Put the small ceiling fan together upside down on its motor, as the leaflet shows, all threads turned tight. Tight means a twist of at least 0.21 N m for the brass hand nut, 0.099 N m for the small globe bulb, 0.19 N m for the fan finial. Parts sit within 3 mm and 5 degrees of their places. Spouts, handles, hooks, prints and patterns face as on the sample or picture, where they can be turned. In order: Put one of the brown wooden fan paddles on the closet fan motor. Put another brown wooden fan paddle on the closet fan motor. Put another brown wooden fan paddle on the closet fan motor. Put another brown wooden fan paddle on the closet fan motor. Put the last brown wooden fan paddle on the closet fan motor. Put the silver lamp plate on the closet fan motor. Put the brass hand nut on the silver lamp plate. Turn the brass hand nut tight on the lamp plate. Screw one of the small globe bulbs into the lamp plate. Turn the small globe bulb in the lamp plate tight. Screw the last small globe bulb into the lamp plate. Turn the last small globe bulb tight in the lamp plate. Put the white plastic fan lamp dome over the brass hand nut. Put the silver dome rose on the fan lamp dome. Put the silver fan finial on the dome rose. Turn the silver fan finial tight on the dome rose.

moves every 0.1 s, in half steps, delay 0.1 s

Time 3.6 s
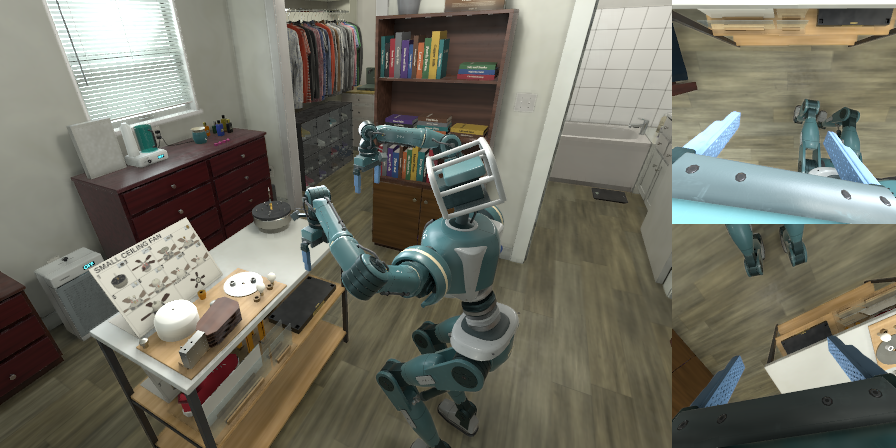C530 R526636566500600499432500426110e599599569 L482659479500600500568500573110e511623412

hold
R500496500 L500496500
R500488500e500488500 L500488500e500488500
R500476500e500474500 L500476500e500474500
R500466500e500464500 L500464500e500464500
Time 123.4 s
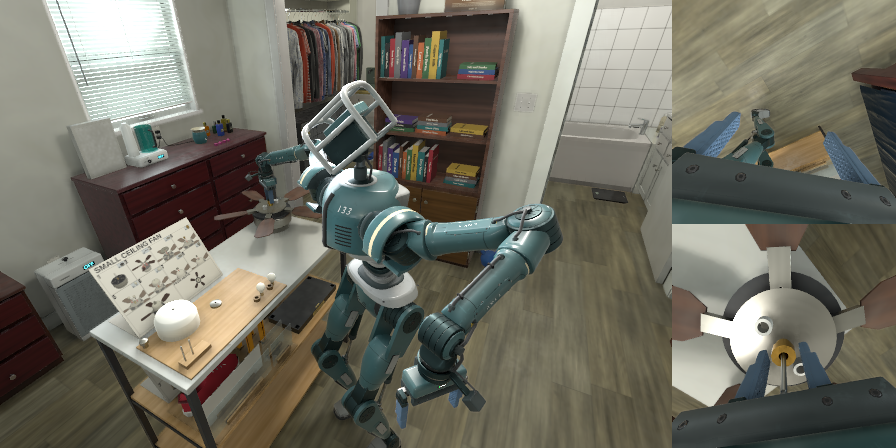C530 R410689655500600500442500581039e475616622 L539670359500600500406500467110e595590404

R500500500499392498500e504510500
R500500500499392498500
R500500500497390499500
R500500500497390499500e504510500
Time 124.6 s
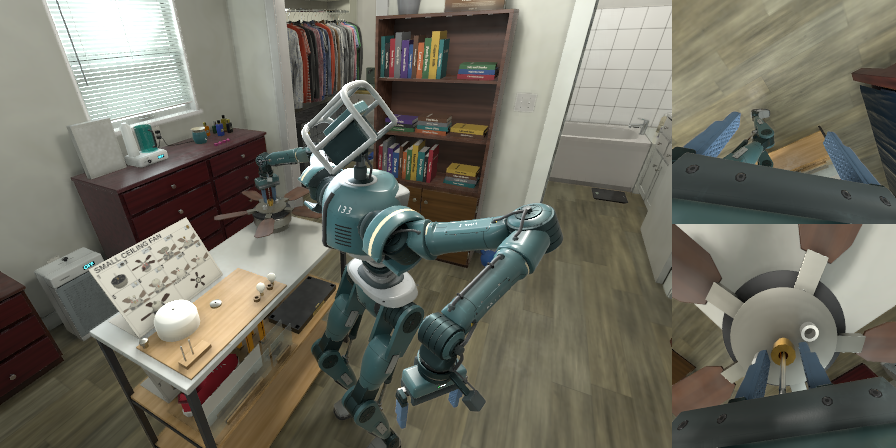C530 R410689654500600500417500444039e476619622 L539670359500600500406500467110e595590404

R500500500501588502500
R500500500503606501500e500496500
R498500501500610500500
R498500501501610502500
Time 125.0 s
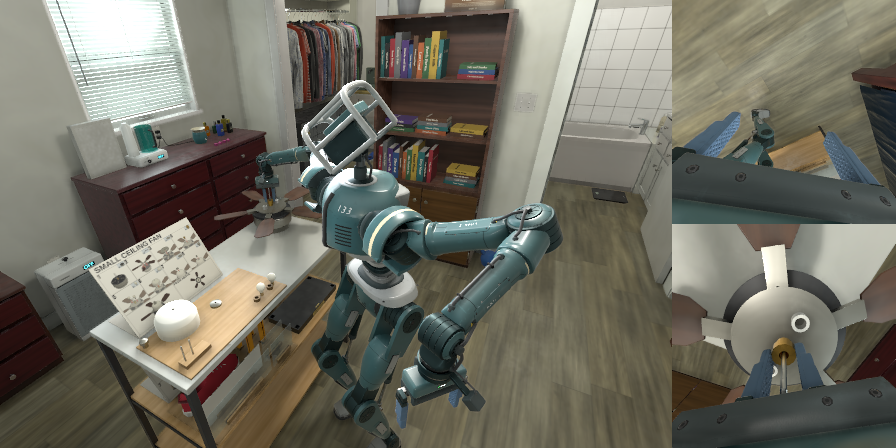C530 R410689655500600500400500496029e476618622 L539670359500600500406500467110e595590404

R498500501501610502500e502496499
R498500501501610502500
R498500501503610501500
R498500501503610501500
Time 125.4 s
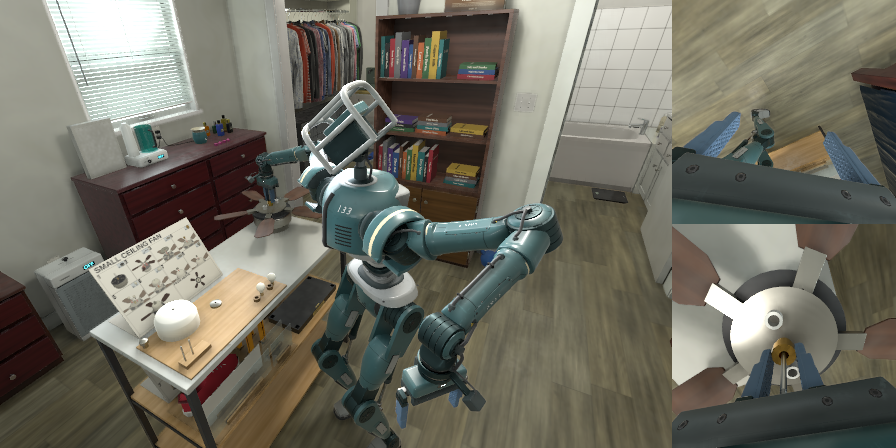C530 R410689655501600499430501572029e475617622 L539670359500600500406500467110e595590404

R498500501504610503500e500494500
R498500501504610503500
R498500501504610503500
R498500501504608503500e498492501
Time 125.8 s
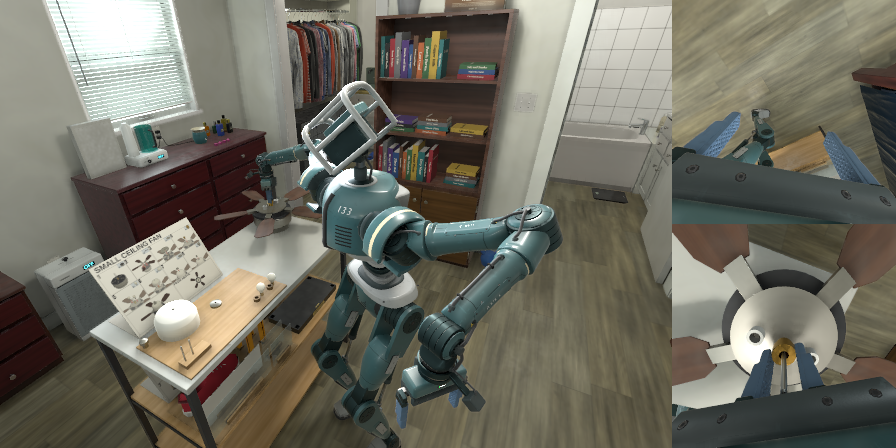C530 R410689654501600499507501600029e474615622 L539670359500600500406500467110e595591404

R496500502504608500500
R496500502504608500500
R498500501504610500500e497492499
R498500501504610500500
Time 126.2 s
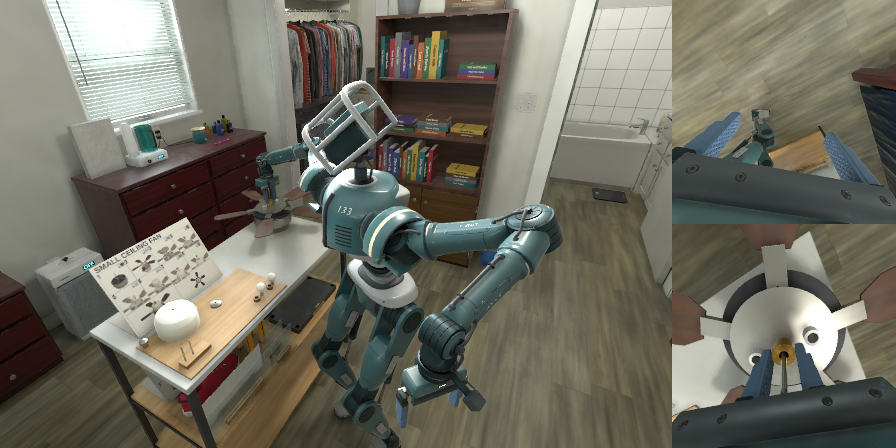C530 R410689654500600499578501562029e473613621 L539670359500600500406500467110e595590404

R498500501503608501500
R498500501503610501500e493490499
R498500501502610499500
R498500501502610499500
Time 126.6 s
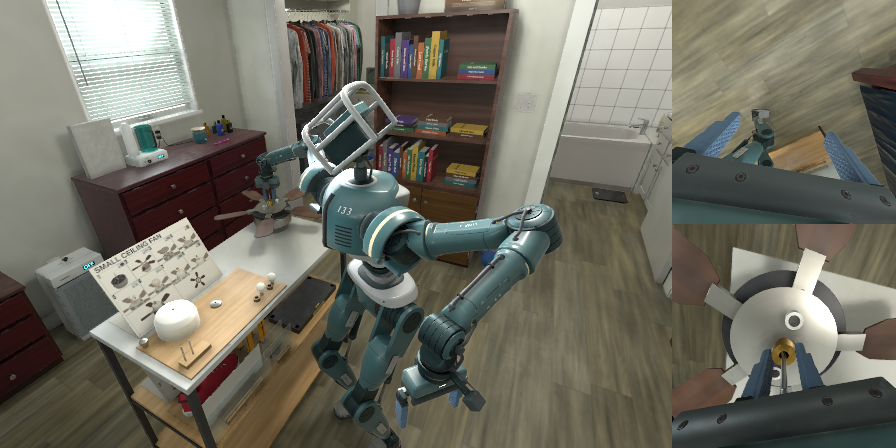C530 R410689654500600500599500483029e473611621 L539670359500600500406500467110e595590404

R498500501503610501500e495492498
R498500501501608502500
R498500501501610502500
R498500501501610502500
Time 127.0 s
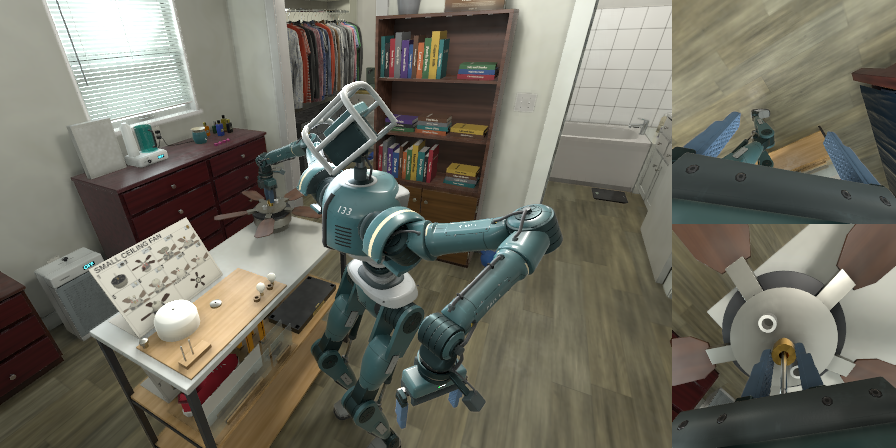C530 R410689654500600500554499416029e471608620 L539670359500600500406500467110e595591404

R498500501501602502500e496490497
R498498501503562501500
R498498501503522501500
hold
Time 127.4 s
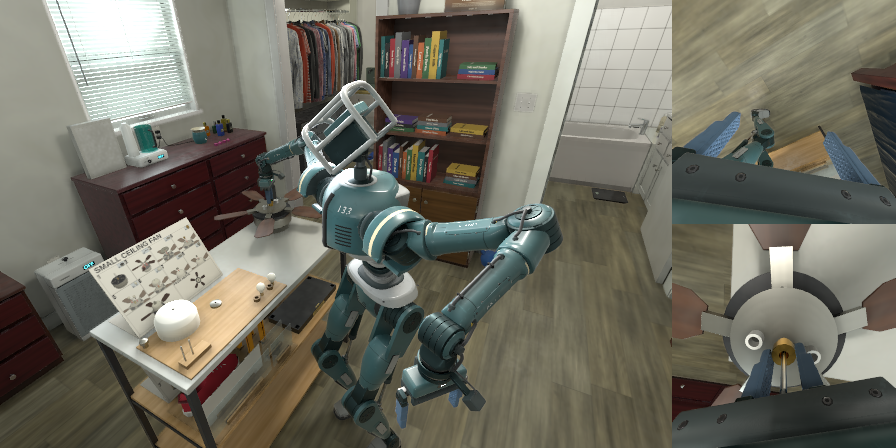C530 R410690654501600499488499401029e470606620 L539670359500600500406500467110e595590404

hold
R498498501503454501510
R498498501503406501500e511510504
R500500500502390499500
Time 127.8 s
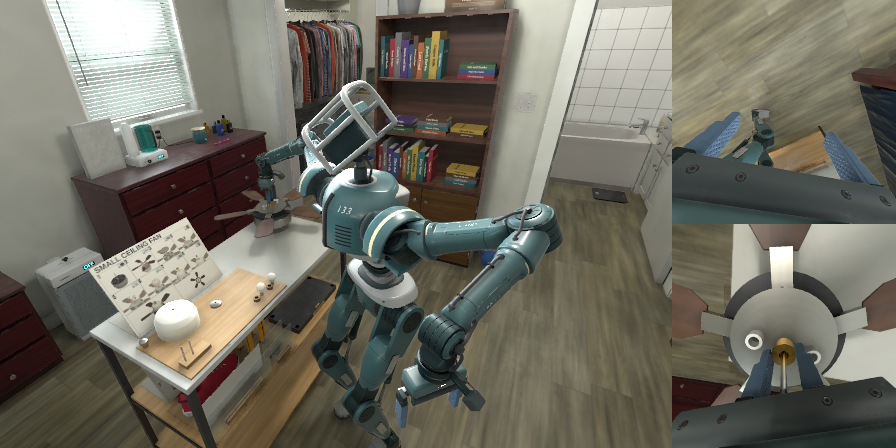C530 R410689654500600499500499400033e470607620 L539670359500600500406500467110e595590404

R503502501500390500500
R503500501499390498500e511514504
R500500500499392498500
R500500500500392500500
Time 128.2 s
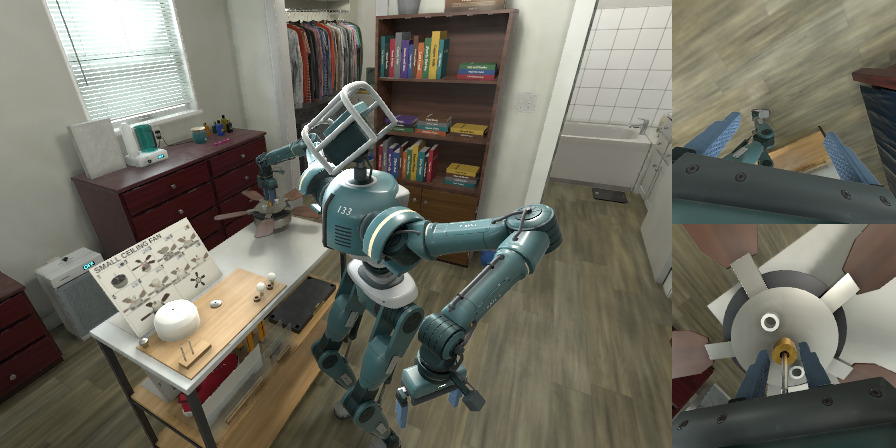C530 R410689655500600500575500433039e472609620 L539670359500600500406500467110e595591404

R500500500500390500500
R500500500499390498500e505512502
R500502500499392498500
R500502500500392500500
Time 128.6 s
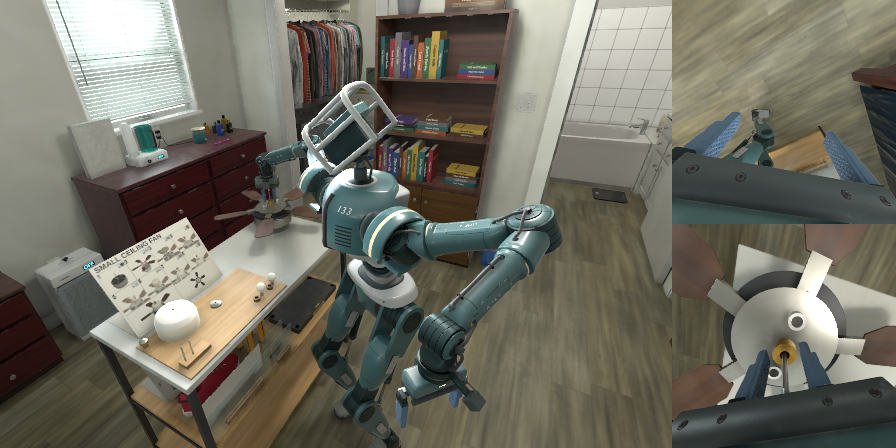C530 R410689654500600500599500511039e473612621 L539670359500600500406500467110e595590404

R501500502500390500500e504510503
R501498502499390498500
R500500500499390498500e507514501
R499500498500390500500
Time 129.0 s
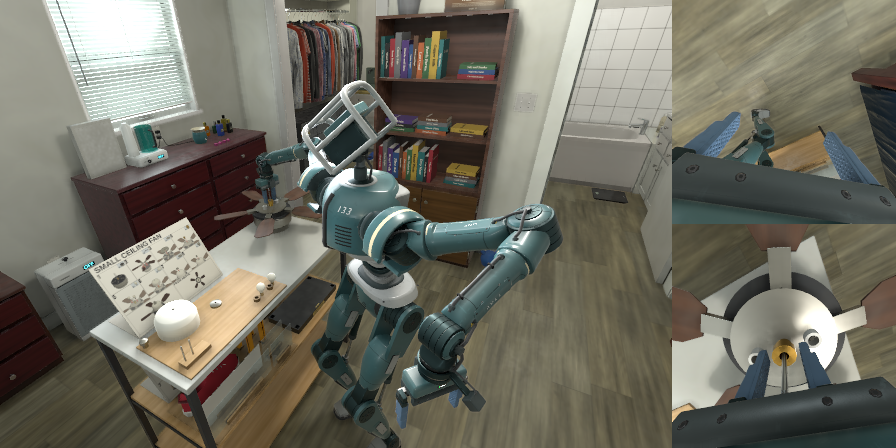C530 R410689655500600500559500581039e474613621 L539670359500600500406500467110e595590404

R500500500500392500500
R500500500499390498500
R500500500499390498500e503510501
R500500500500390500500
